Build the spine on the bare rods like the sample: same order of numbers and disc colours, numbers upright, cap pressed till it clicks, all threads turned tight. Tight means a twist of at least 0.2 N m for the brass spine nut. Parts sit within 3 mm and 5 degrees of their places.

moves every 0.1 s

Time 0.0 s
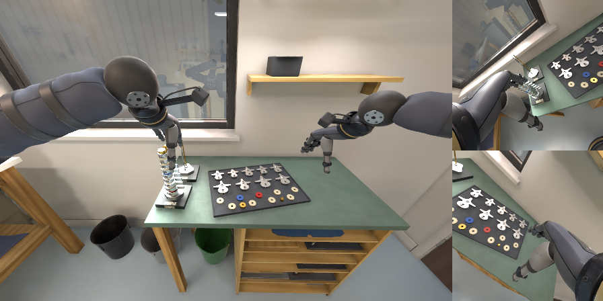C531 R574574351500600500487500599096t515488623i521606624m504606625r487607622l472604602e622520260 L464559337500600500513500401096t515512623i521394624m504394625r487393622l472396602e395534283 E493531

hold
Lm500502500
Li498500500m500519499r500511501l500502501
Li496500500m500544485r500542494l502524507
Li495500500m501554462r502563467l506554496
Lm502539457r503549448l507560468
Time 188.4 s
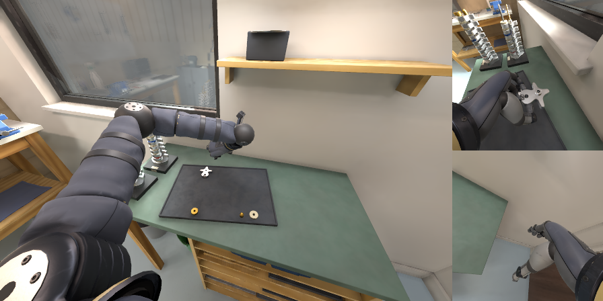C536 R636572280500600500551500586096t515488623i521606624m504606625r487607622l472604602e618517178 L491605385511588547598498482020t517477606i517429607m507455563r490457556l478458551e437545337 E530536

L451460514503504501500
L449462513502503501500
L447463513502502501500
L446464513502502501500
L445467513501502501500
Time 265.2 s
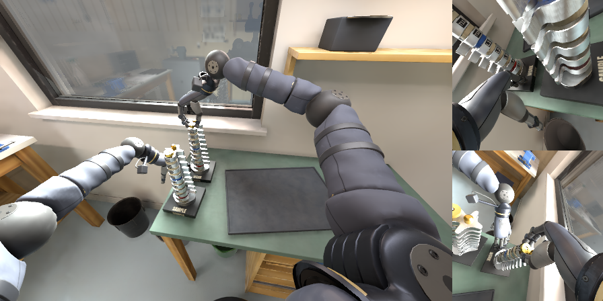C539 R468571371501600500408501539019t515530624i524565625m506565625r491540561l479539555e563541336 L444631360502600502410502457096t515512623i521396625m504394625r488393622l472396602e410570275 E471539

R499500501500525501500t502512497i499495499m500495498r500500498l500500499
R499500501500502500500t501504499i500498499m500498499r500500501l500499501
R499500502500479499500t500499500i500501500m500501500e497505502
R500501502499463499500t500498500i500502500m500502500
R500501502499456500500t499497500i500504500m500504500
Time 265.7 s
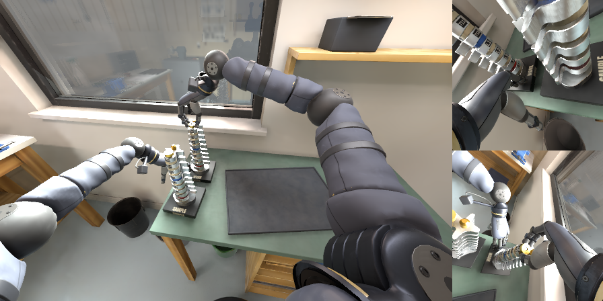C539 R468571371501600501405501530022t515528624i524566625m506566625r490540561l479539555e562542337 L444632360502600502410502457096t515512623i521396625m504393625r488393622l472396602e410570275 E471539

R500502502499452500500
R499501502500450500500t500503500i500499500m501498500r500500505l500500504e462507506
R499501502500457500500t500505500i500497501m501496501
R499501501500469500500
R500502501500493500500t500500499i499495500m500496500
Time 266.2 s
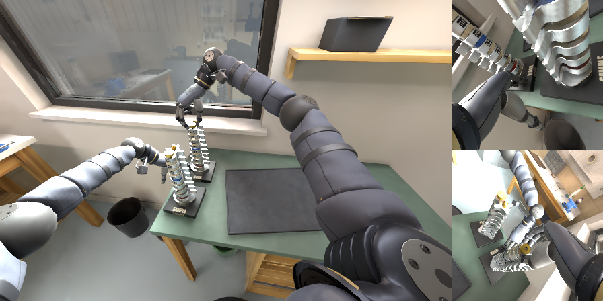C539 R468571371500600500412500453022t515528625i524566626m507565626r491540566l479539559e545546339 L444632360502600502410502457096t515512623i521396625m504393625r488393622l472396602e410570275 E471539

R500501501500518500500t500506498i499498499m500498498
R501501501501536499500t501513497i499496499m500496498r500500497l500500498e537496497
R502501501501547500500t502515497i499497499l501500497
R500500501500550501500i499495498m499495498r500500497 Lm499499501
R499500501500548501500t502513496i499493498m499493497r500500497l501501497e522483493
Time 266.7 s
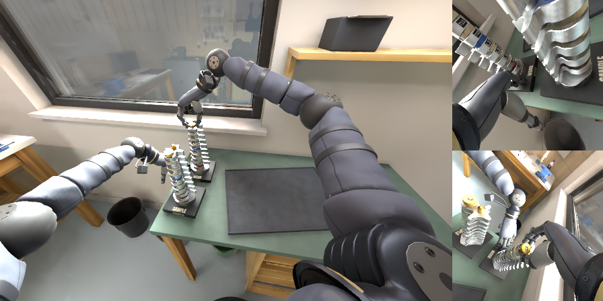C539 R468571371501600500401501516020t514530624i523565625m506565625r491540563l479539557e560543337 L444631360502600502410502457096t515512623i521396625m504394625r488393622l472396602e409570275 E471539

R499500501500541501500t503514496m499492497
R499500501500532501500t503515495i499493498
R499500501500512500500t501507498i499497499m500497499
R499500501500487500500t499500500i500501500m500501500r500500501l500499501
R500501502499468500500t499498500i500502500m500502500
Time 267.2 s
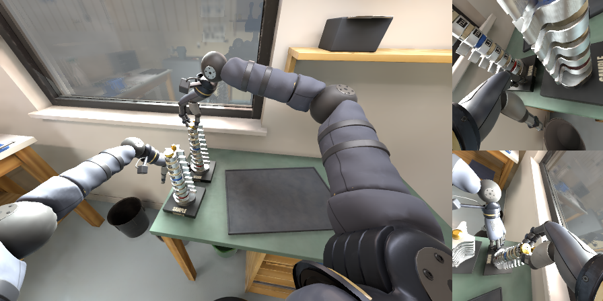C539 R468571371500600501413500549021t515529624i523565625m506565625r491540561l479540555e564540336 L444632360502600502410502457096t515512623i521396625m504394625r488393622l472396602e410570275 E471539

R500501502499458500500t499497500i500503500m500503500
R500501502500453499500t500497500i500503500m500503500
R500501502500450500500t500498500
R499501502500454500500t501505500i500496500m501496500r499500504l500500504
R499502502500464500500
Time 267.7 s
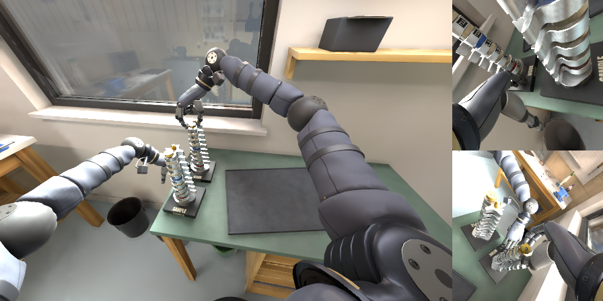C539 R468571371500600500406500467025t515527624i523568625m506567625r490540563l479539557e550547339 L444632360502600502410502457096t515512623i521396625m504394625r488393622l472396602e410570275 E471539

Ri500495500m500495500
R500501501500508500500t500503499i500499500m500500499
R501501501500530500500t500510497i500497499m500498499r500500498l500501498
R501501501500544500500t501517495i499495498m500495498r500500497l501500497
R500500501500549500500t503517495i499493498m500493498r500500497l501500497e537490494
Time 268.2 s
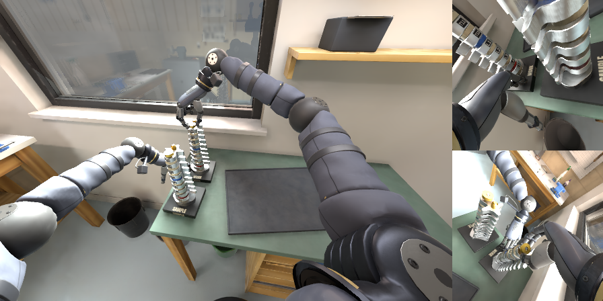C539 R468571371501600500402501481020t514529624i524565625m506565625r490540565l479539558e555547338 L444631360502600502410502457096t515512623i521396625m504394625r488393622l472396602e410570275 E471539

R500500501500549500500i499492498m499491497r500500497l501500497
R499500500500545501500t503516495r500500497
R499500501500536501500r500500497l500500498
R499500501500521501500t502511497i499495498m500495498r500500499
R499500501500497500500t500503500i500499500m500499500r500500501l500500501
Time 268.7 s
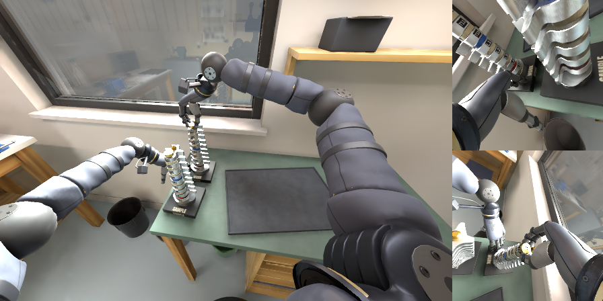C539 R468571371500600501418500557019t515530624i524564625m505564625r490540560l479539554e563541336 L444632360502600502410502457096t515512623i521396625m504394625r488393622l472396602e410570275 E471539

R500500501500475499500t500499500i500502500m500502500
R500501502499461499500t500498500i500503500m500503500
R500501502499455500500t499497500i500504500m500504500e483510505
R500502502499451500500
R499501502500450500500t500504500i500496500m501496500r500500505l500500504
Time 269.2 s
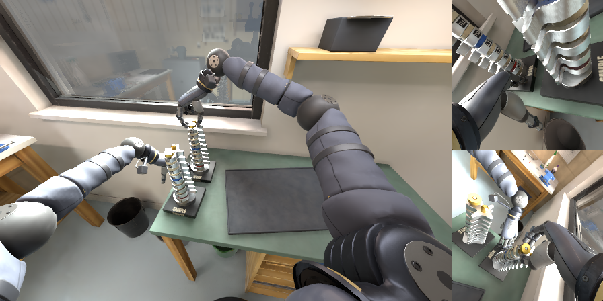C539 R468571371501600500400501491027t514527624i524569625m505569625r490540561l479539556e556546338 L444632360502600502410502457096t515512623i521396625m504394625r488393622l472396602e410570275 E471539

R499501502500459500500
R499501501500474500500i499495500m501495500 Lm500498500
R500501501500499500500t501505499i499500500m500499500r500501500
R501501502501522500500t501512497i499498499m500497498r500501498l501500498e524498500
R501501502501539500500t501518494i499495498m499495497r500500497
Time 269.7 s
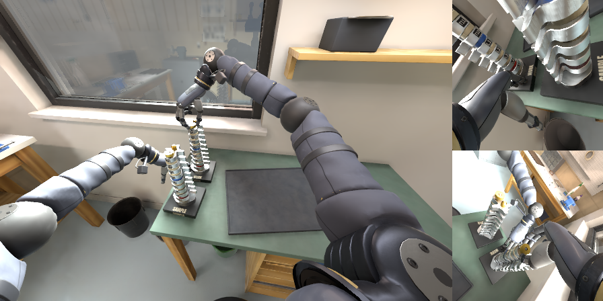C539 R468571371501600500408501461022t515528625i524565625m507565626r490540566l479539559e550547339 L444632360502600502410502457096t515512623i521396625m504393625r488393622l472396602e410570275 E471539

R501501501500548500500t501515495r500500497l501500497 Lm499499501
R500500500500549501500t502515495i499492498m500493497r500500497e533488493 Lm499499501
R499500500500547501500r500500497l500500498
R499500501500540501500r500500497l500500498
R499500501500529501500t502513496i499493498m499494498
